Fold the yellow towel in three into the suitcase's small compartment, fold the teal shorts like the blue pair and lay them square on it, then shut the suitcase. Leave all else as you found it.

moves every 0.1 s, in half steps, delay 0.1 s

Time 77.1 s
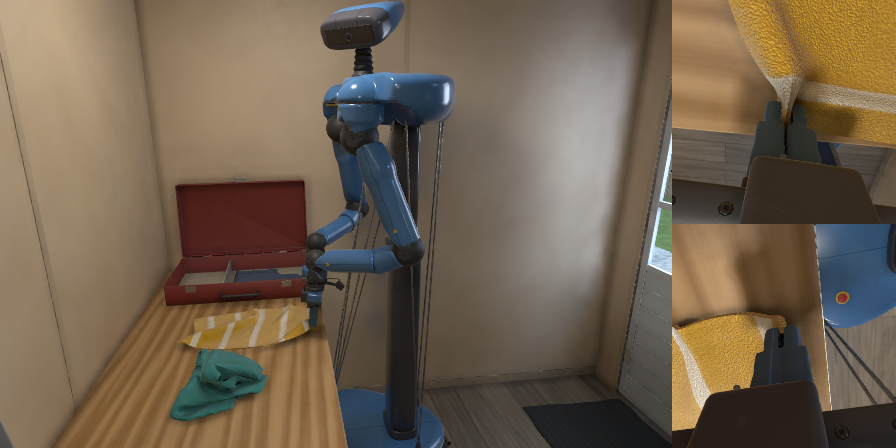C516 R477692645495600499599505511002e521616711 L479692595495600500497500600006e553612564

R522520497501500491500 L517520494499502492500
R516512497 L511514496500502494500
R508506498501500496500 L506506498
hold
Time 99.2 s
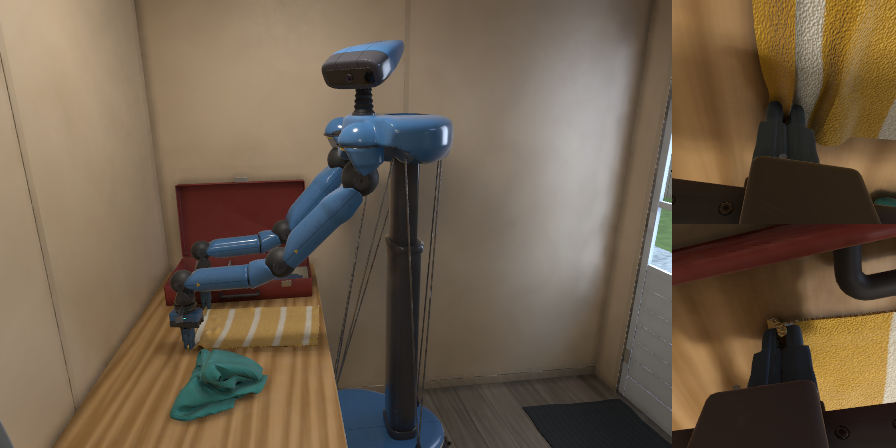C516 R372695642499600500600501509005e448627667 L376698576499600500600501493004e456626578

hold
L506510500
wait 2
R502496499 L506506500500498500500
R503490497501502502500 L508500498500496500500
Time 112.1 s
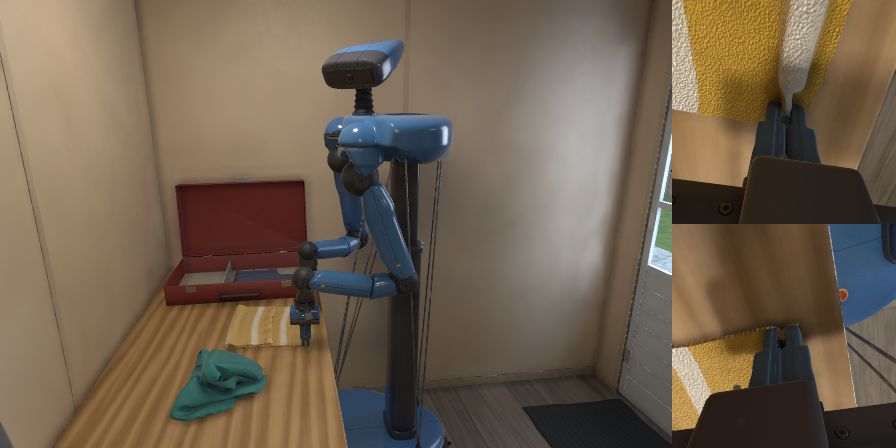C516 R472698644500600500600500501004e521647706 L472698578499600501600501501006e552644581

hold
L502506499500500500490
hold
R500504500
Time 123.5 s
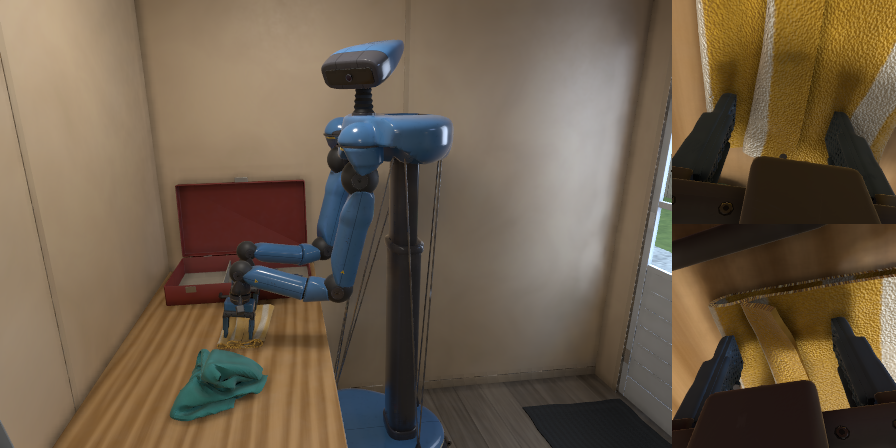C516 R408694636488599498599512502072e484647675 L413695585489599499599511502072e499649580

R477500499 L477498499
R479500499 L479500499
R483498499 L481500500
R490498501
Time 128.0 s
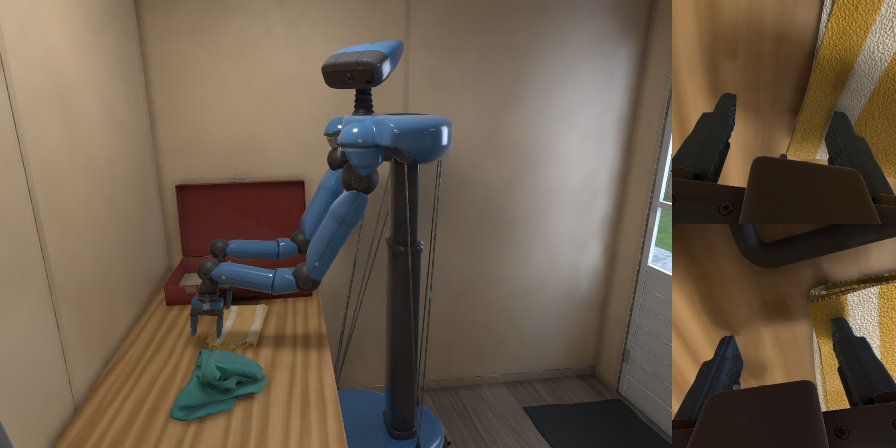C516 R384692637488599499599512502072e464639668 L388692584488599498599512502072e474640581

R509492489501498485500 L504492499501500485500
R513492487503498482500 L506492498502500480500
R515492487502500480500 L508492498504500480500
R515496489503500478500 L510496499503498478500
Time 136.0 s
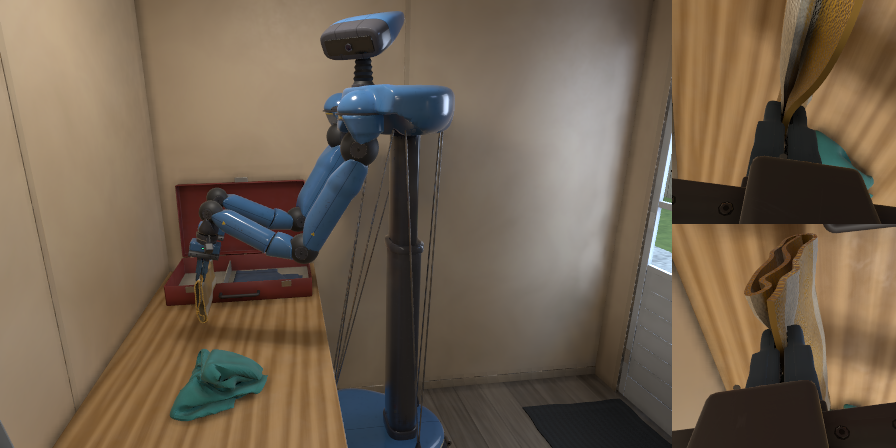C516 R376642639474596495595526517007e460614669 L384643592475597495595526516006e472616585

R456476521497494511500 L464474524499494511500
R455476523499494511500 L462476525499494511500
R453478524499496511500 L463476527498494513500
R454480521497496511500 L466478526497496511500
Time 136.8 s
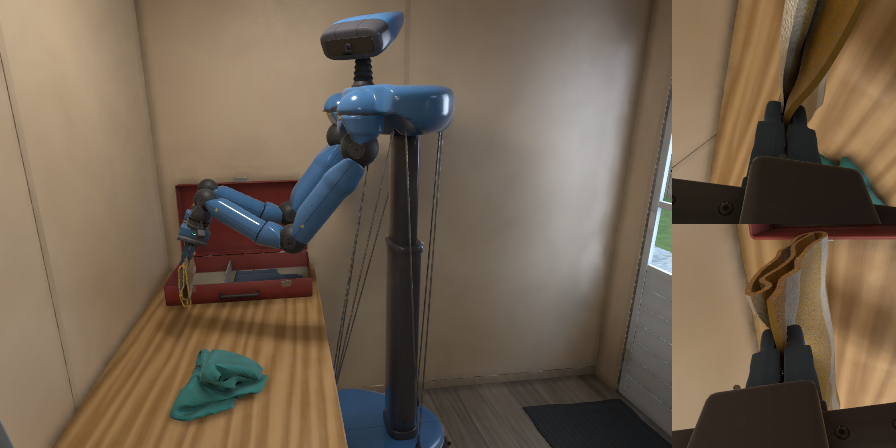C516 R357634649461592490589540522007e451609673 L368634602462592490589540522006e463609592

R477490512498498507500 L480490515500498506500
R482492510 L487492511500498506500
R485494507499498504500 L490492508499498504500
R493496504
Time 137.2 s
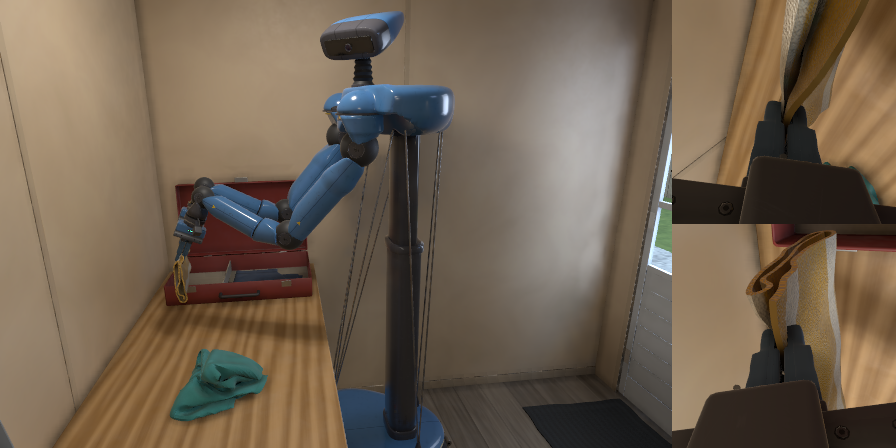C516 R352632651458590489587543523007e449607674 L364632605458590489587543523006e461607593

L498498501
hold
hold
hold
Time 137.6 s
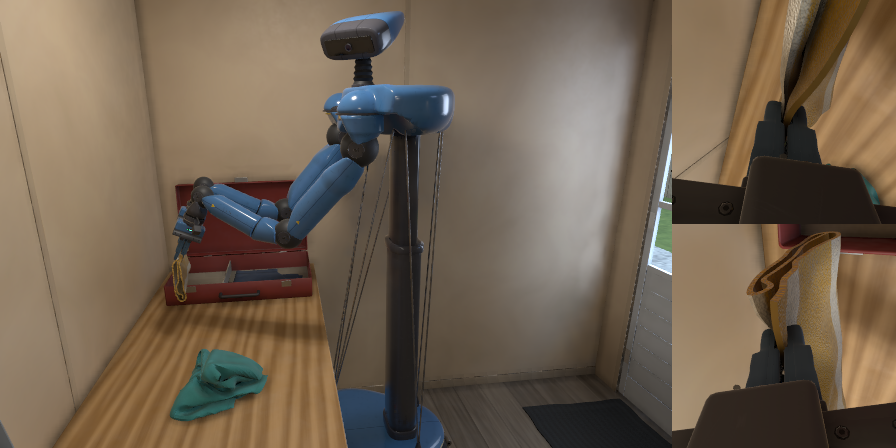C516 R351632652458590488587544523007e449608674 L364632605458590489587543523006e461607594

hold
R500498500 B501494496
B504481489
B506465480
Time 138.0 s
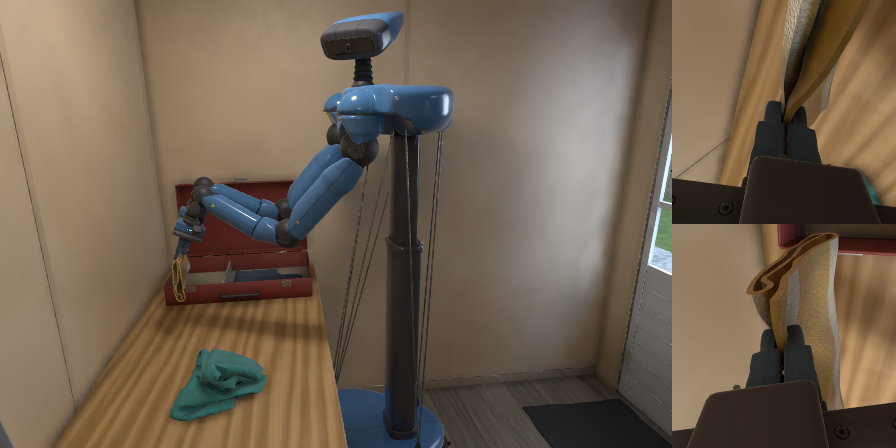C516 R351631654458590489587544523007e449607679 L363632608458590490587543523006e459607598

B508454473
B509447469
B509447470
B508453473
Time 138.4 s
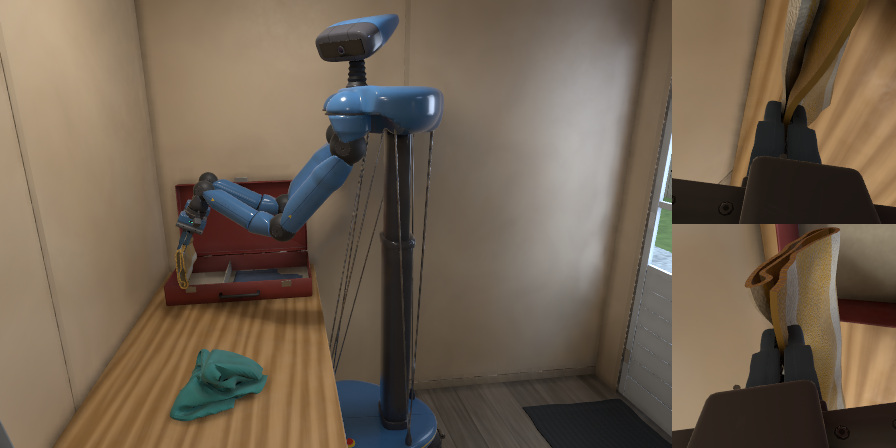C516 R347632691457590492589544515007e447607708 L355632644457590493589543515006e450607626

B506465479
B503480487
hold
hold
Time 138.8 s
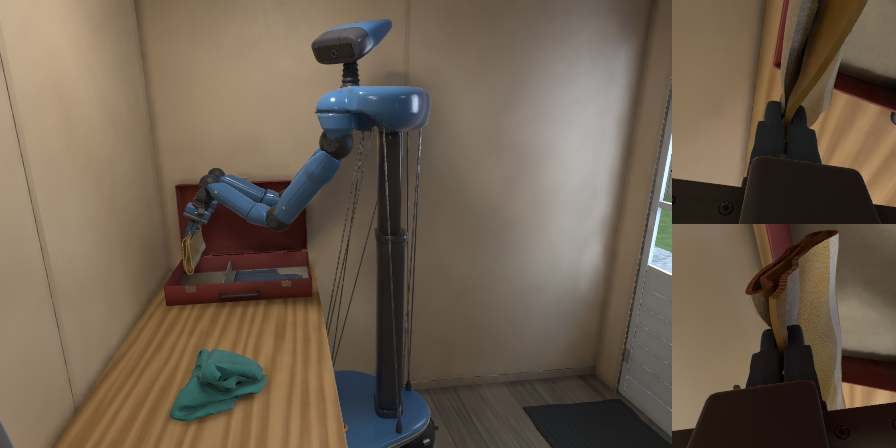C516 R347632716456590494589544510007e447608722 L352632669457590494589544510006e447607641

hold
hold
hold
hold
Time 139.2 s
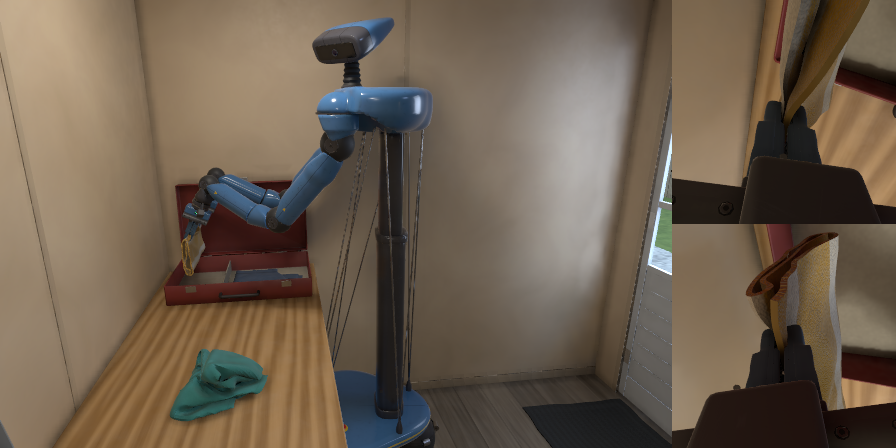C516 R347631712456590495589544511007e447608721 L353632664457590496589543511006e447607639

hold
R501498497
hold
hold
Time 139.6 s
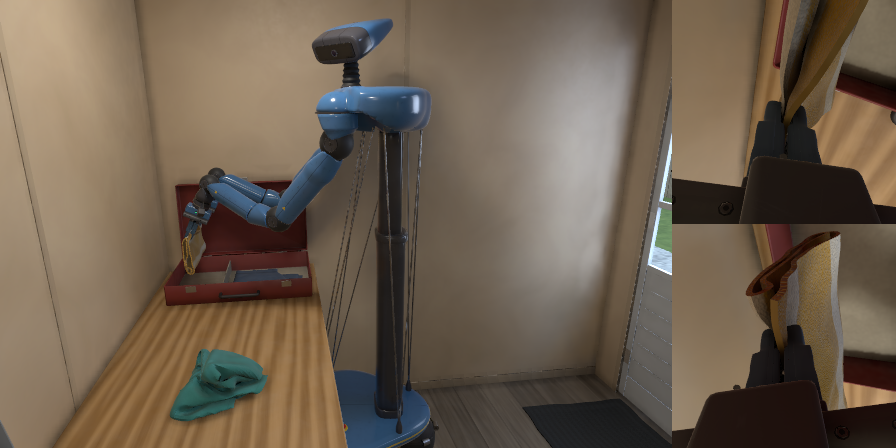C516 R347632714456590495589544511007e447608721 L353632667457590495589544510006e447607640

hold
hold
hold
hold
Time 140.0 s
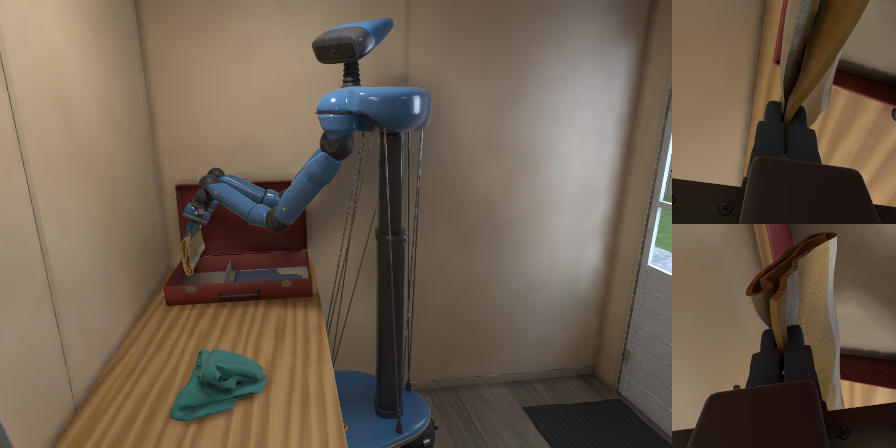C516 R347632713456590495589544511007e447608721 L353632666457590495589543511006e447607640

hold
hold
R496500501 L496500501
R491502505 L491502505
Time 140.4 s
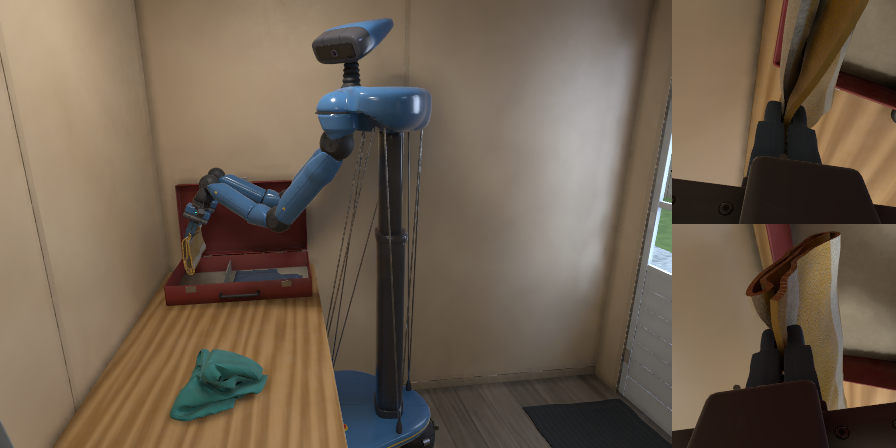C516 R347632713456590495589544511007e447607721 L353632666457590495589544511006e447607640

R486506509 L486504509
R481508513 L480506511
R477508512 L477510512
R475510513 L475514513
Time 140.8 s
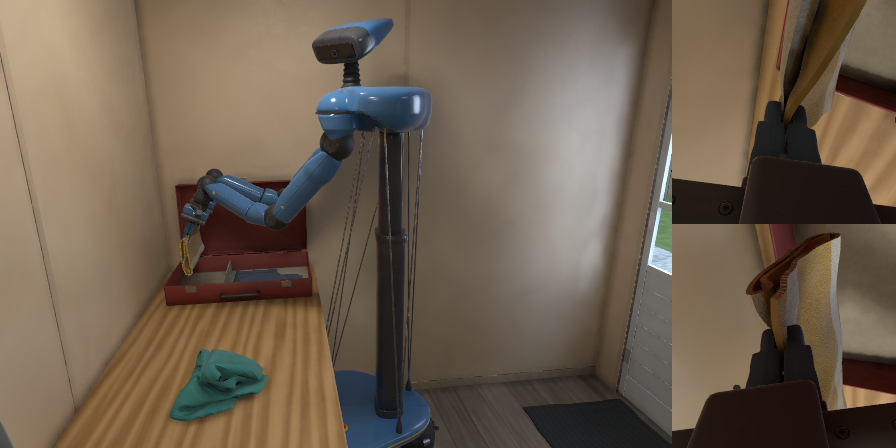C516 R343633715457590495589544511007e444605722 L349633668457590495589543511006e444604641

R473516513 L473516513
R471518514500502500500 L471518514
R473522513 L473520513
R476524510 L476524510
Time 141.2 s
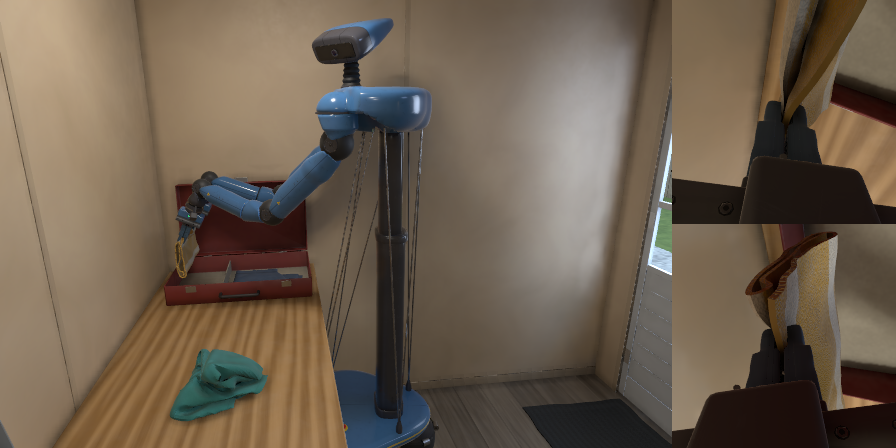C516 R337637718457590495590543510007e440601723 L342637671457590495589543511006e440599643

R478526505 L477526506
R480526502 L480526502
R484532501 L484530501
R484534501 L483536499
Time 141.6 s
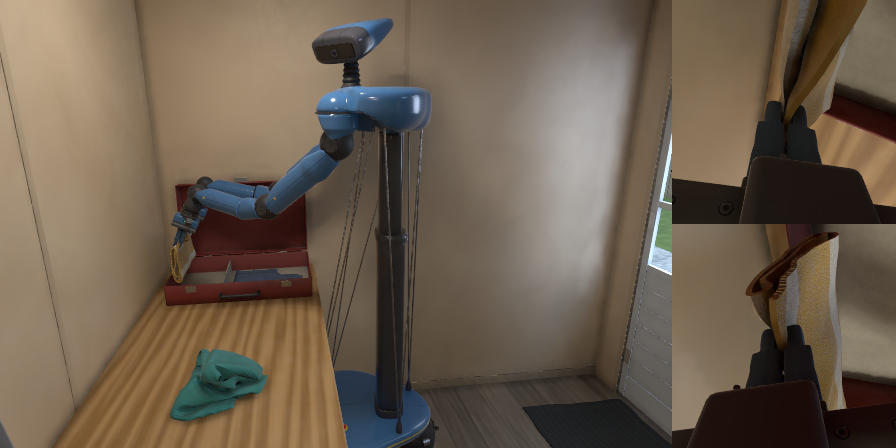C516 R332644720457590495590543510007e437597724 L337644672457590495590543511006e436595644

R484538501 L483538499
R485540501 L485538501
R489540499 L490540501
R494538500 L494540500
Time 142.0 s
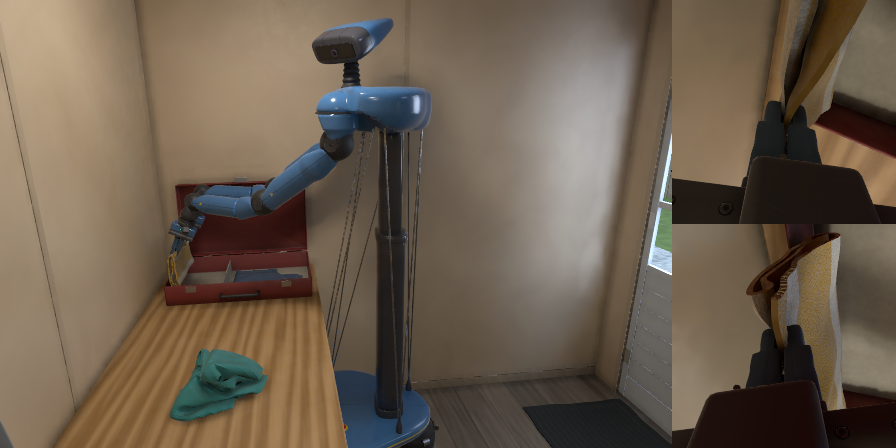C516 R328653720457590495590543510007e433593724 L334653672457590495589543511006e432590645

R500536500 L500538500500502500500
R508536499500500500500 L506536500
R515536501499500498500 L513536502499500498500
R520536502 L520536502
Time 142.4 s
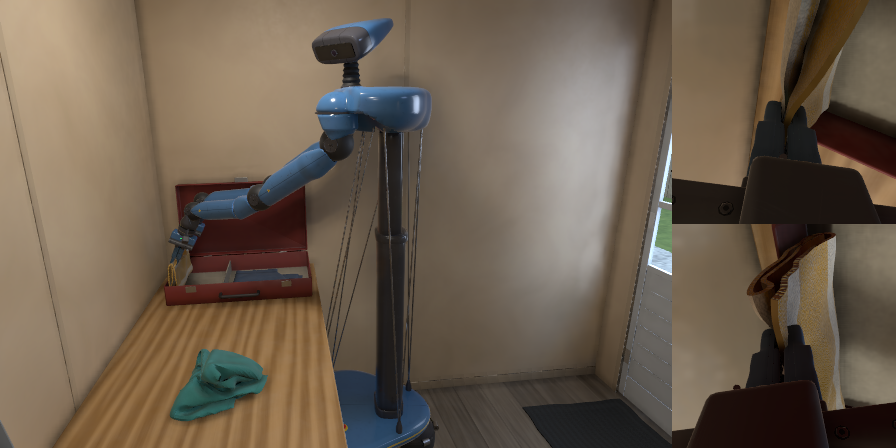C516 R329662720457590495590543510007e432592724 L334662672457590495590543510006e431587646

R522534503501502497500 L522534503501502497500
R524534503501502496500 L524534503501502496500
R526530502501500496500 L528530501500500494500
R528530503500500494500 L528530503500500494500
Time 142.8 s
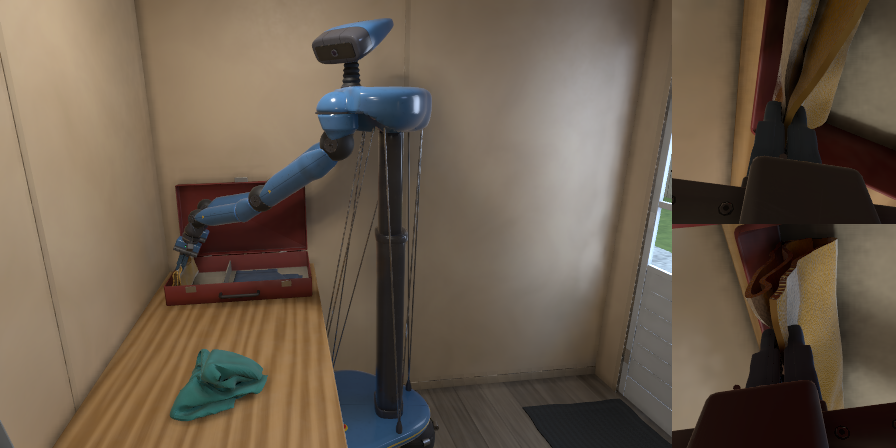C516 R334670720460591496591540510007e435596724 L339670673460592496591540510006e433589646

R531530505500500494500 L531530505501500496500
R531528505500500494500 L533528504501500496500
R535528503500500494500 L533528504500502494500
R533526504503500495500 L533526504500502494500
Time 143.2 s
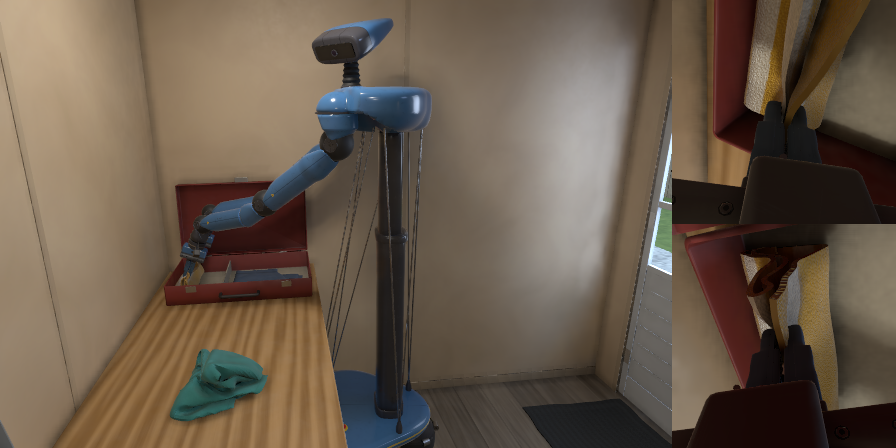C516 R340676721464593496593536511007e439600724 L346676674464593496592537511006e436594646

R533528504503500495500 L535526503500500494500
R530524503500500494500 L532526502500500494500
R520514502 L517514501
L504504501
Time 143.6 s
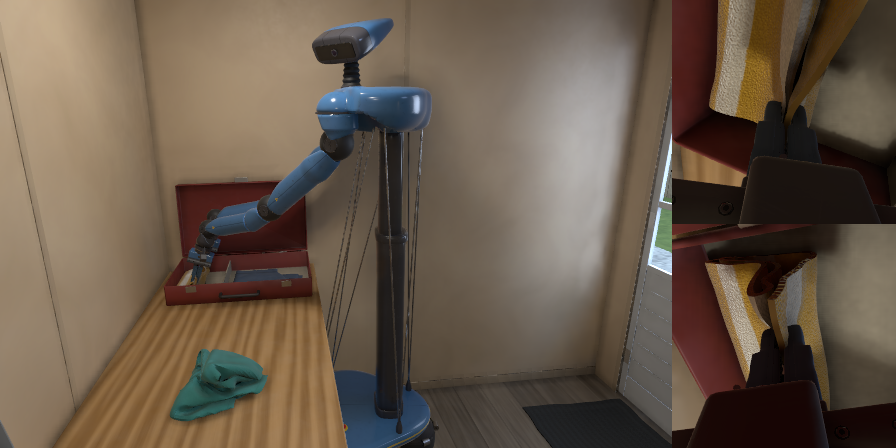C516 R347682722468595496594533511007e443604725 L353682674468595496594533510006e440598645

hold
hold
hold
L502498499
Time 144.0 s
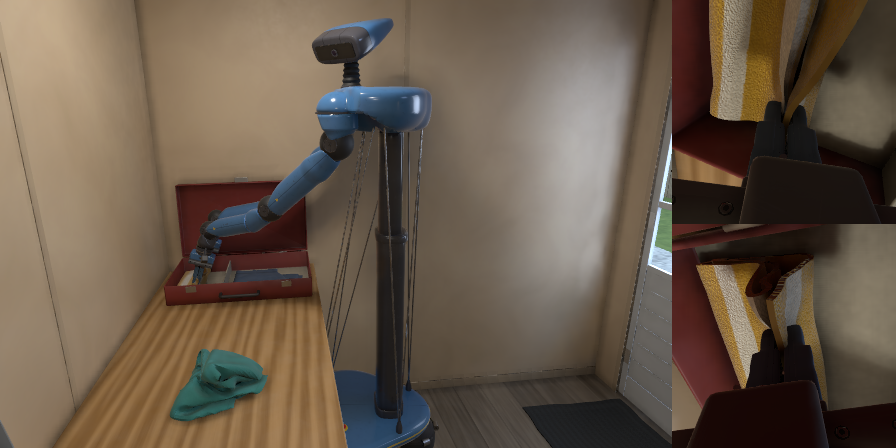C516 R347682722468595496594532511007e443604725 L353682674468595496594533510006e440598646

hold
R503496501
hold
R501500502
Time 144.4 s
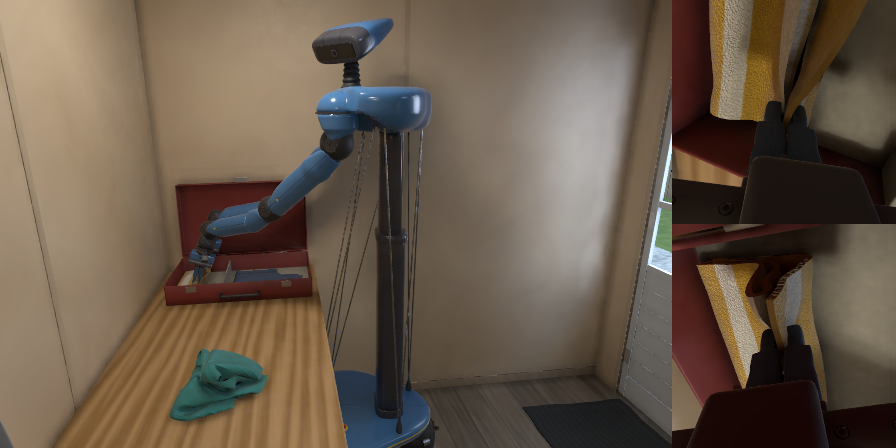C516 R348682722468595496594533511007e444604725 L353682674468595496594533510006e440598645

hold
hold
hold
R502500499 L503500501
R506502500501500497500 L506504500501500497500
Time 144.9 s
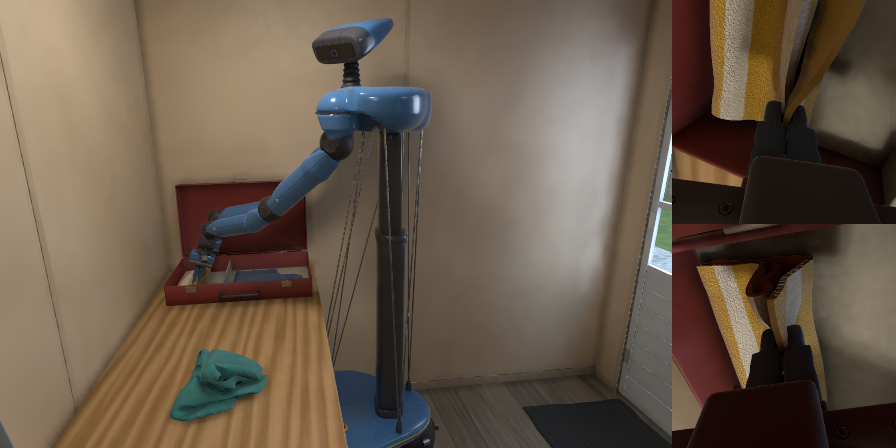C516 R348682722468595496594533511007e443604725 L353682674468595496594533510006e440598645

R511506501 L511506501
R511508501501502496500 L511508501501500496500
R511508501 L511508501
R511506501499500496500 L509506501
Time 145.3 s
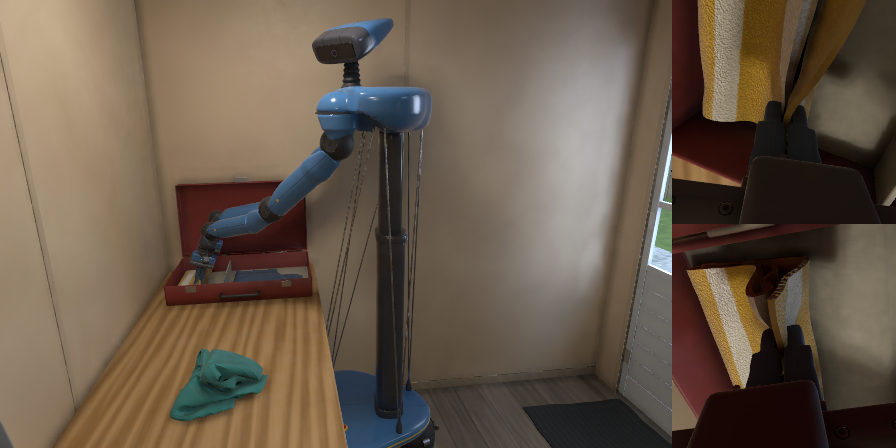C516 R350684722470595497595530510007e444605725 L355684675470595497595530511006e440599645

R511506501 L511506501501500496500
R509506501501500497500 L511506501
R511508501501500496500 L509506501
R511506501501500496500 L511508501499500498500
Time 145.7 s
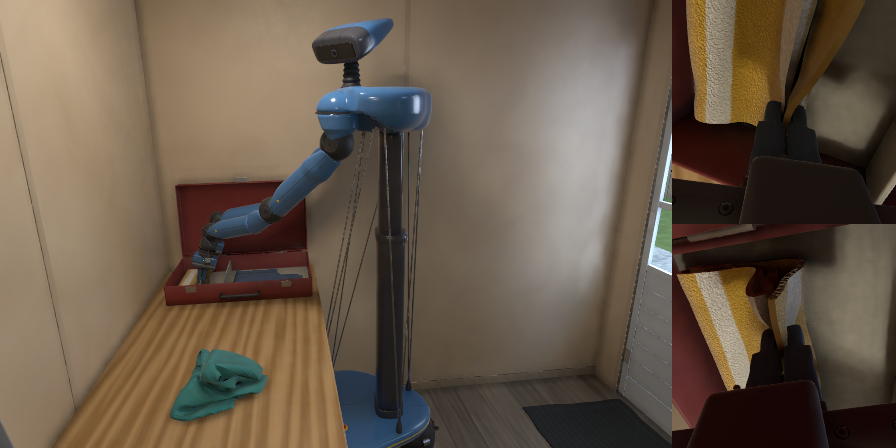C516 R352685722472596497595528511007e445605725 L357686675471596497595529511006e441600645

R509506501 L511506501501500496500
R511506501501500497500 L511506501
R511506501501500496500 L509506501
R509506501 L509506501499500496500
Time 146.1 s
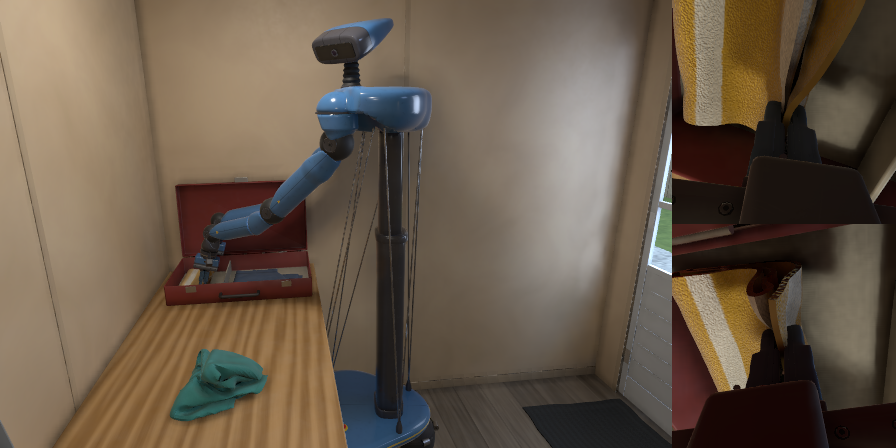C516 R354687723474596497596526511007e446606725 L359687675473596497596527511006e442600645

R509506501 L509506501501500496500
R511506503501500496500 L509504501
R511506503 L511506501501500496500
R511506501 L511506501
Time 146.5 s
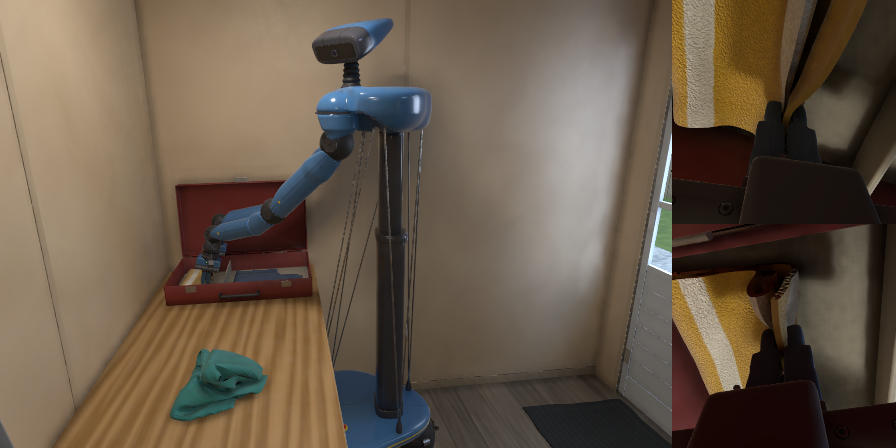C516 R356688723476597498596524511007e446607725 L361689675476597497596524511006e442600645

R511506501501500496500 L511506501
R511506501 L511506501501500497500
R511506501 L511506501501500496500
R511506501499500496500 L511506501
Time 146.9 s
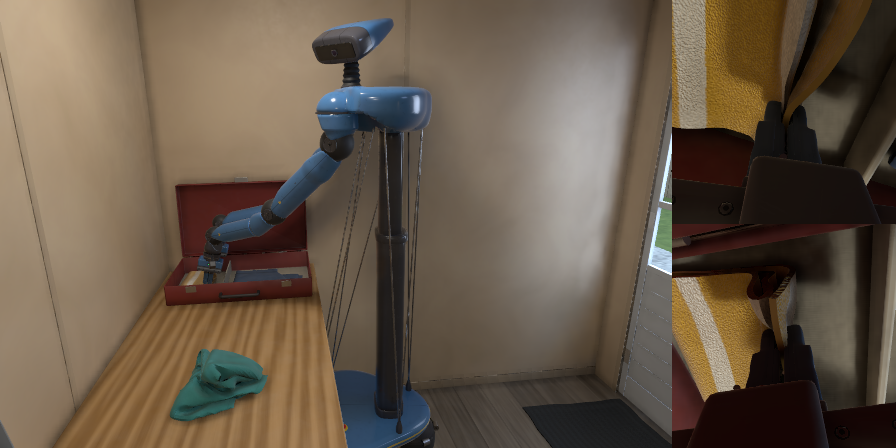C516 R358690723477597498597523511007e447608725 L363690676477597498597523511006e443601645

R509504501501500496500 L511506501499502496500
R509504501 L513506500
R513508500501500496500 L511506501501500496500
R511506501 L511506501
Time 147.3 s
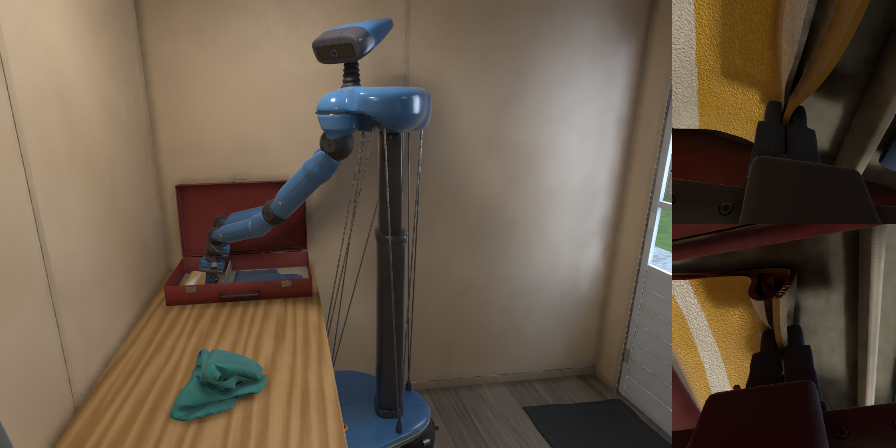C516 R360691723480598498597520511007e448608725 L366692676480598498597520511006e443602645

R507502502
R504502501
hold
hold
hold
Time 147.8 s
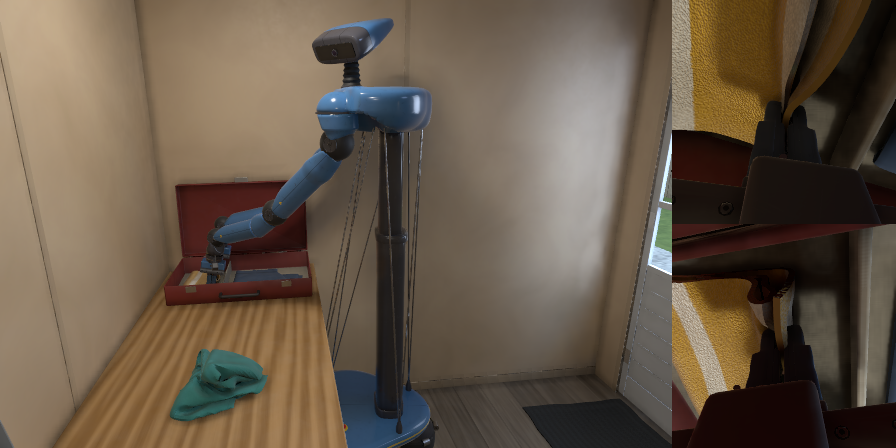C516 R361692724480598498597520511007e448609725 L366692676480598498597520511006e444602645

hold
hold
L501500502
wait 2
L502498499
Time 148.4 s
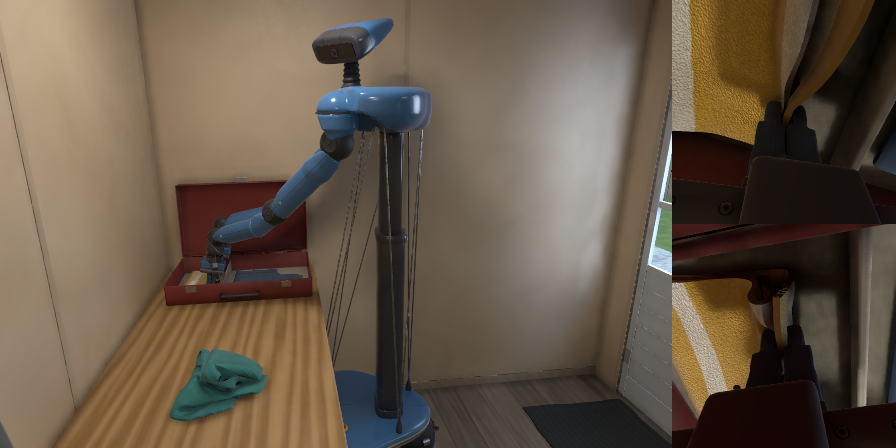C516 R361692724480598498597520511007e448609725 L366692676480598498597520511006e443601646

hold
R500500500500500500518 L502500499500500500519
hold
hold
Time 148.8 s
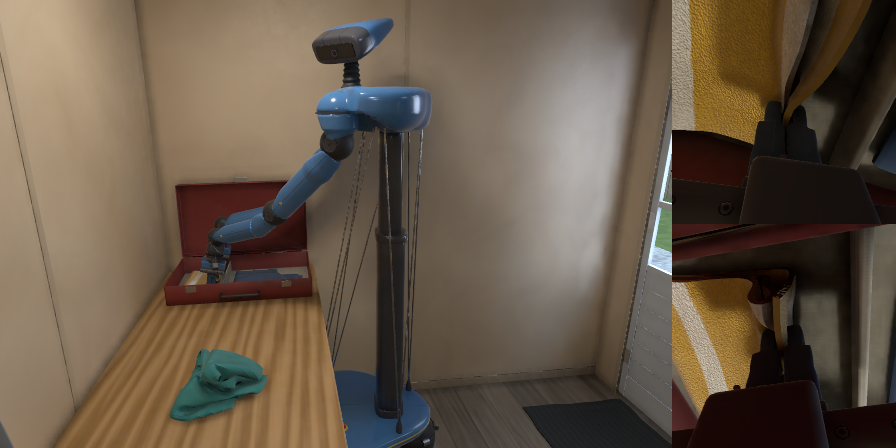C516 R361692724480598498597521511007e449609725 L366692676480598498597520511006e444602645

hold
hold
hold
hold
hold
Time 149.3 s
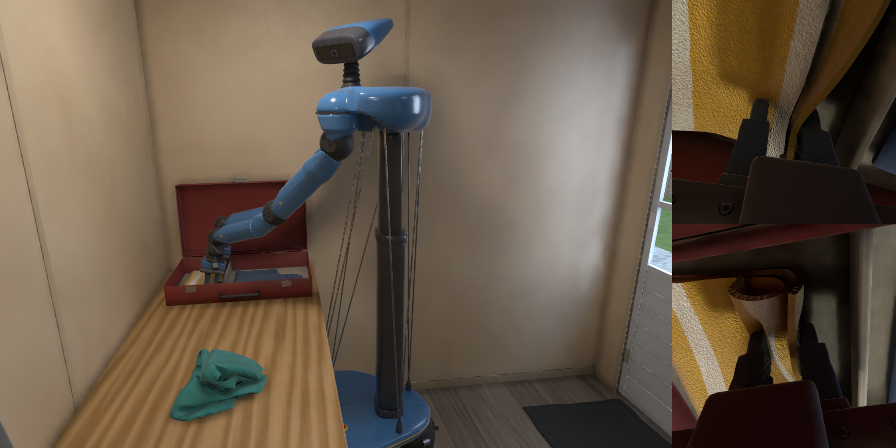C516 R361692724480598498597520511025e448609725 L366692676480598498597520511025e444602645

hold
R504490501499500498500 L503490501501500497500
R506480500500500494500 L503480501501500496500
R506474500499500492500 L504474501500500494500
R504470499499500492500 L506470500501500491500
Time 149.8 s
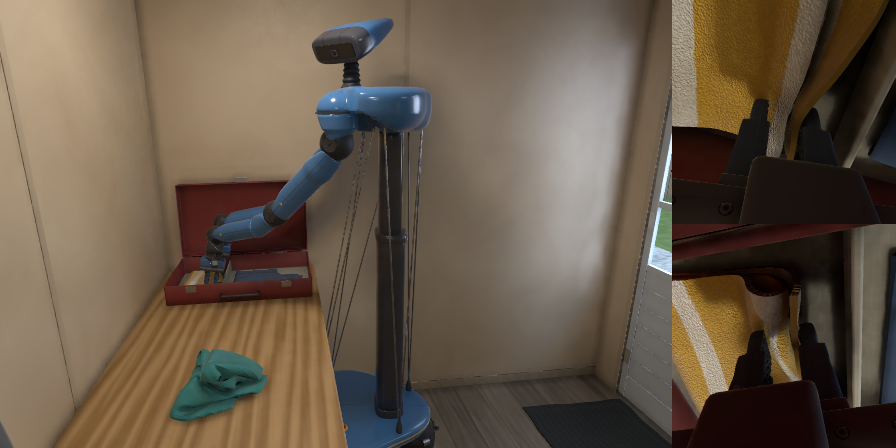C516 R362688724484599498598516511025e448609725 L367688676483599498598517511025e444603645

R502470499502500493500 L504470499501500491500
R500470500502500493500 L502470499502500493500
R502474499500500494500 L500472500500500494500
R500478500501500496500 L500478500500500494500
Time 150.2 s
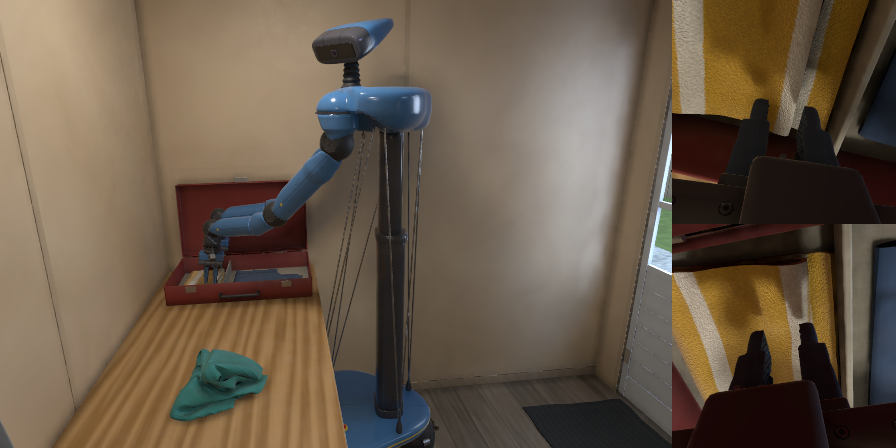C516 R362682723489599498599511511025e447608725 L367682676489599499599511511025e444603644

R500488500 L500488500
R500496500499500498500 L500496500
hold
hold
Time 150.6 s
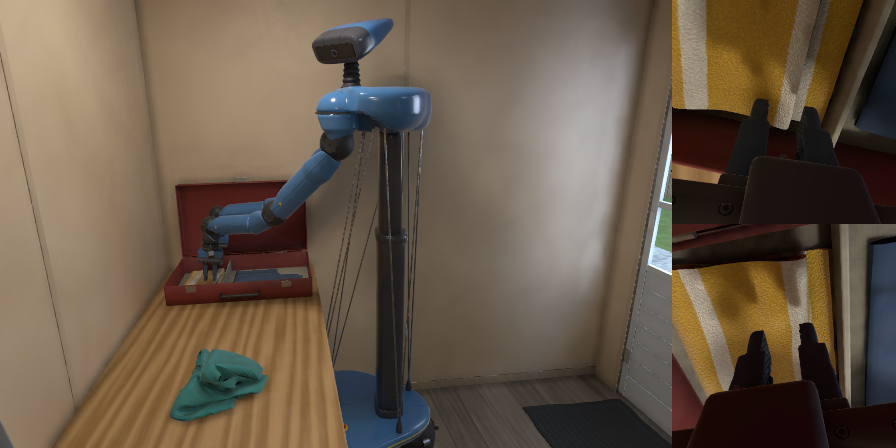C516 R362680724490600498599510511025e446607725 L367681676490600499599510511025e443602644

R504498499501500497509 L498498501500500500509
R506496498503500495500 L496496499
R504494501502500493500 L494496500
R504494501500500494500 L496496499498498501500
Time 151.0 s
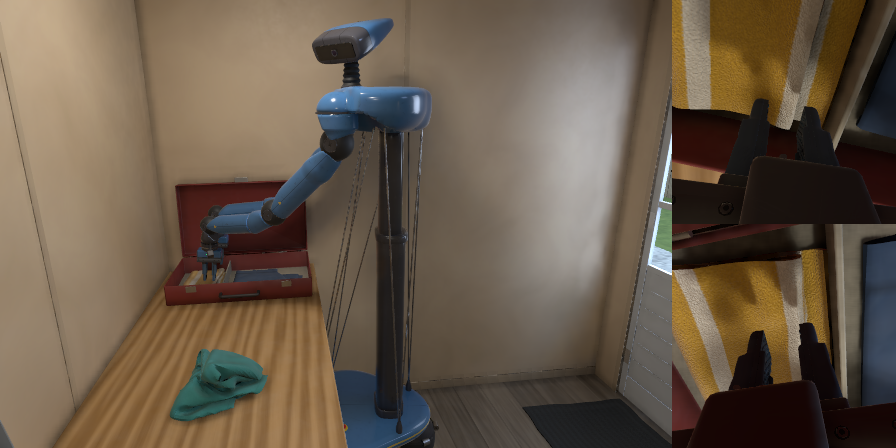C516 R363680723494600500599506511028e445606724 L366680676490600499599510511029e442601644

hold
hold
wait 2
L500500500
hold
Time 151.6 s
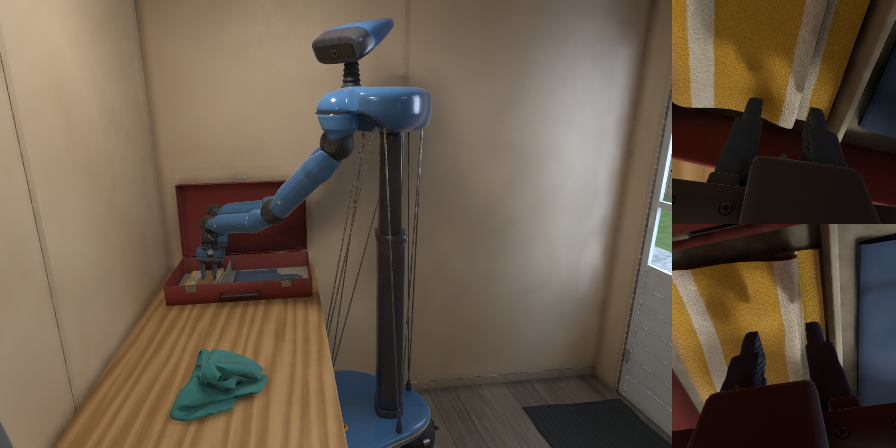C516 R363679723495600499599505511034e445605724 L366680676490599498599510512034e442601645

hold
hold
R500504500 L500504500
R500518500e500518500 L500516500e502520499
R500532500e502538499 L502532499e503542497
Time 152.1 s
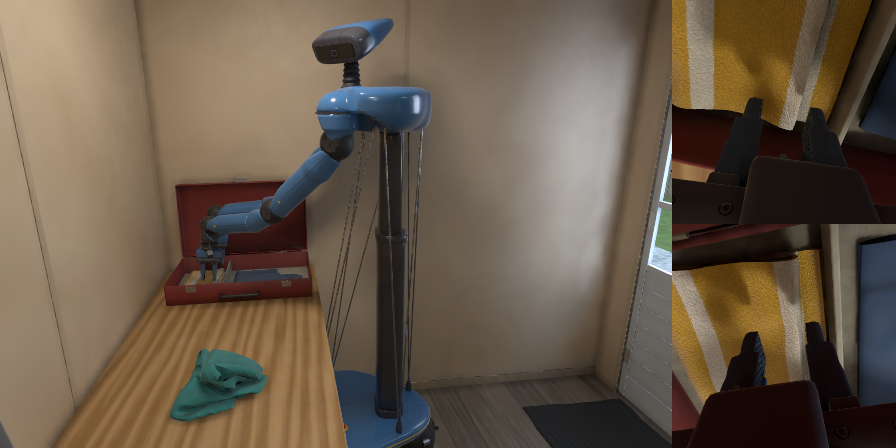C516 R363681723495600499599505511034e444607725 L366681676490599498599510512034e442602645

R502542499e502546499 L502544499e502548499
R500542500e500542500 L498544501e500542500
R500536500e500540500 L498536501e502540499
R500520500e500526500 L500520500e502528499
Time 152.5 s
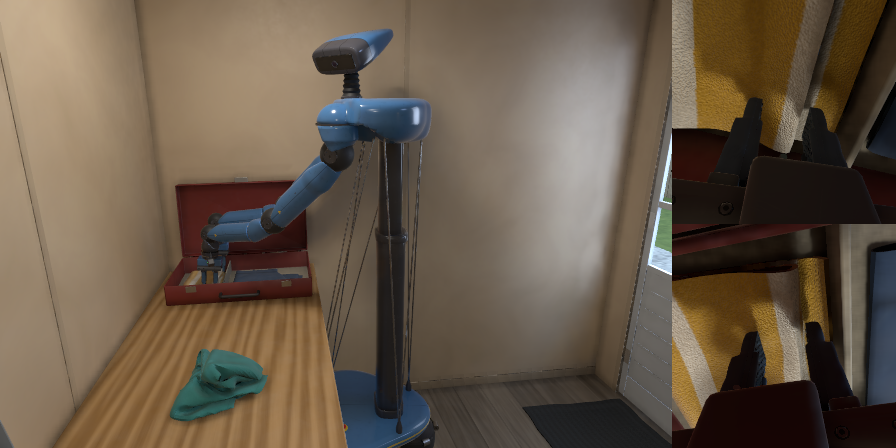C516 R363691723495600499599505511034e445616724 L366691676490599498599510512034e442612645

Re500508500 Le502510499
hold
hold
hold
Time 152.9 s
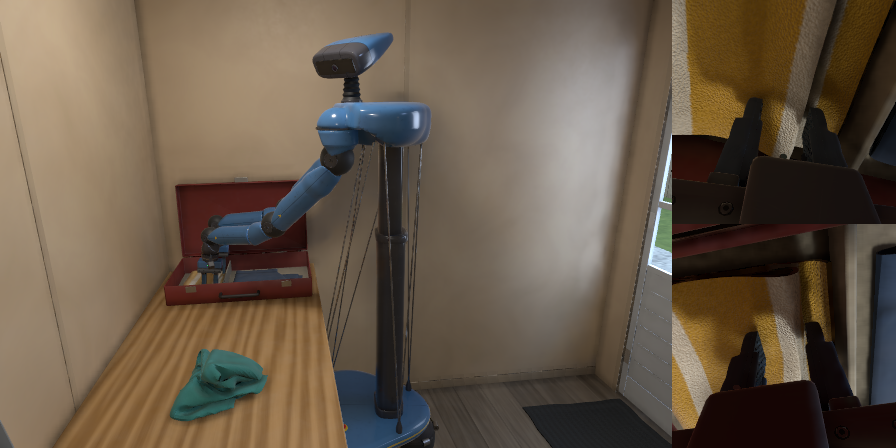C516 R363691723495600499599505511034e445618724 L366692676490599498599510512034e442613645

hold
R500502500 L500502500
R500504500 L500504500
R500506500 L500506500500502500500
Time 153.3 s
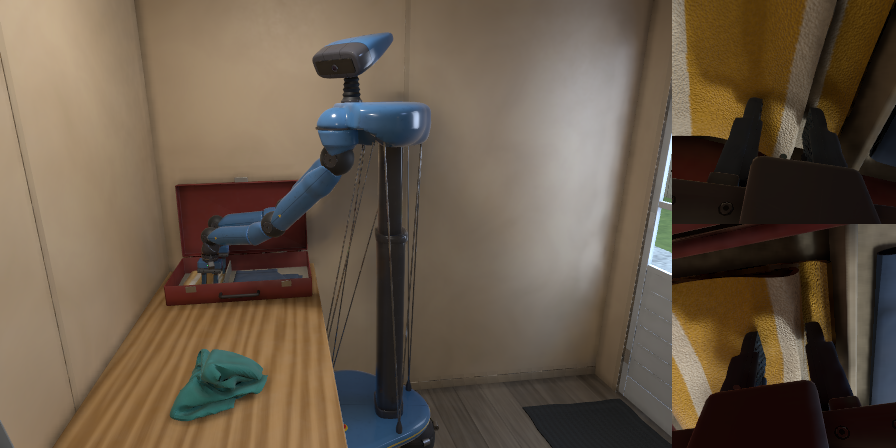C516 R363692723495600499599505511034e445617724 L366692676490599498599510512034e442613645

R500508500 L500508500
R500508500 L499508498
R501506502 L499506498
R501504502 L500504500
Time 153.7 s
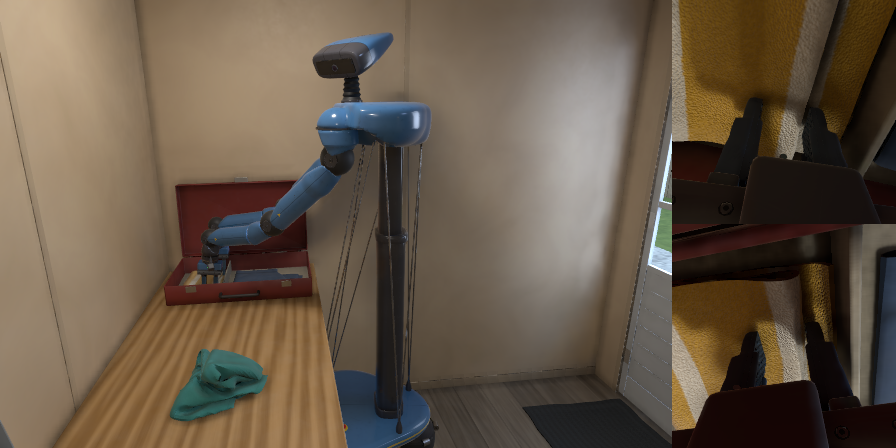C516 R363694724495600499599505511034e444617725 L366694676490599498599510511034e441612645

hold
hold
hold
R500500500500500500466 L500502500502500499490
L500500500502500499490
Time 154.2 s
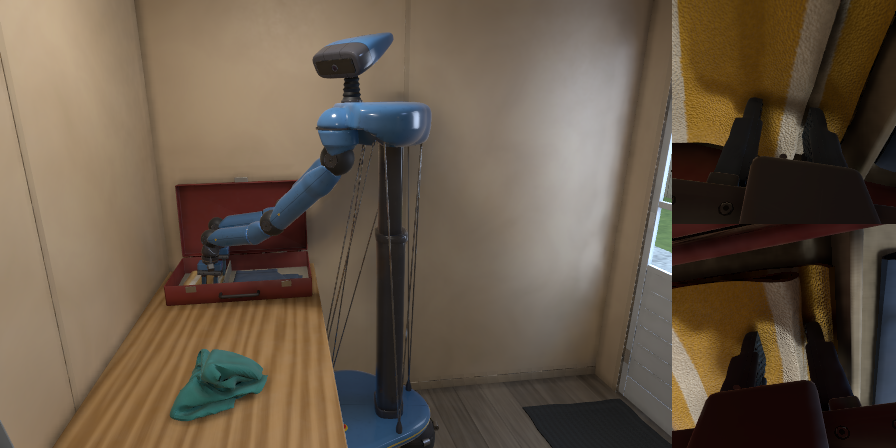C516 R363694724495600499599505511034e444617725 L366694676490600499599510511034e441611645

L500500500500500500490
L502500499500500500490
L502500499500500500490
L500500500500500500490
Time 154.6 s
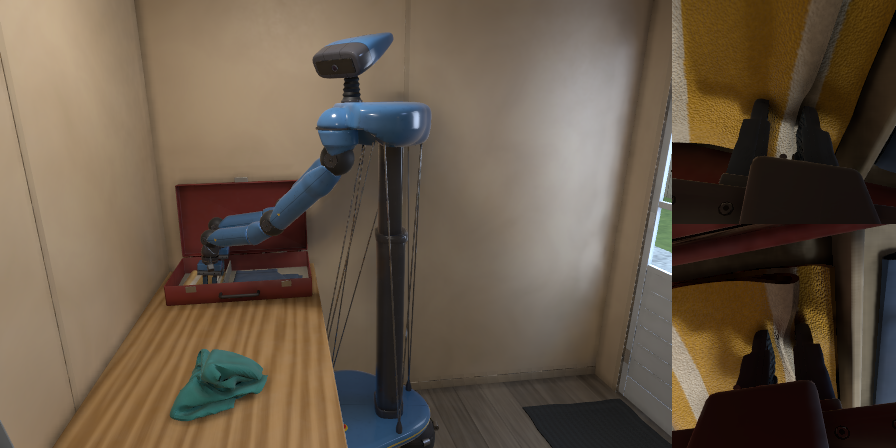C516 R363694724495600499599505511005e444617725 L366694676490600499599510511024e441612645

L500500500500500500490
L500500500500500500492
L499500498500500500493
L499500498500500500493
L500500500500500500493
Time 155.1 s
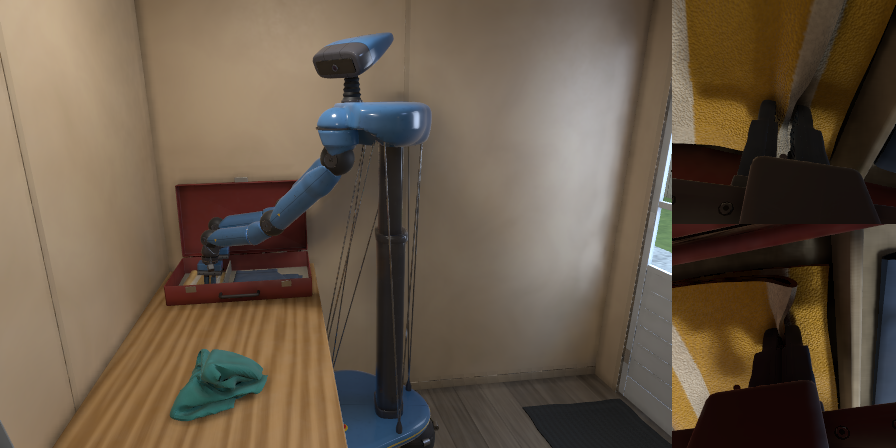C516 R363694724495600499599505511004e444617725 L366694676490600499599510511015e441612645

L500500500
hold
hold
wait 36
R497500499 L497502499
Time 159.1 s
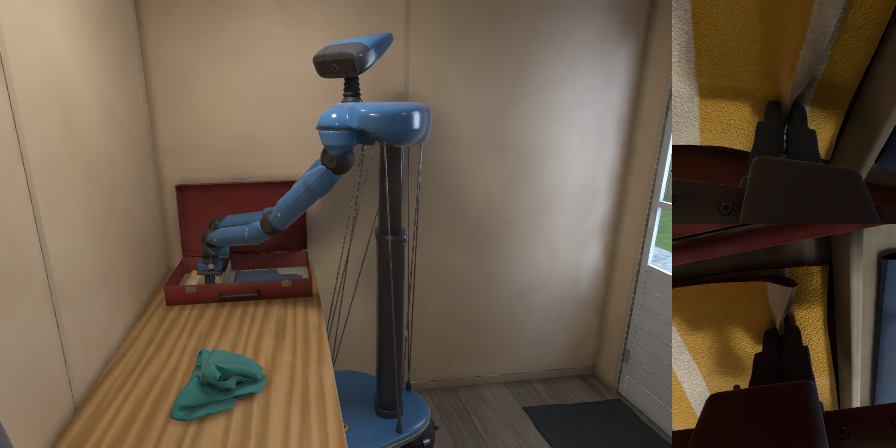C516 R363694724495600499599505511004e444617725 L366694676490600499599510511007e441612645

R491500499 L493502498
R487500498 L489500497
R487500498 L487500498
R489500499 L489502497
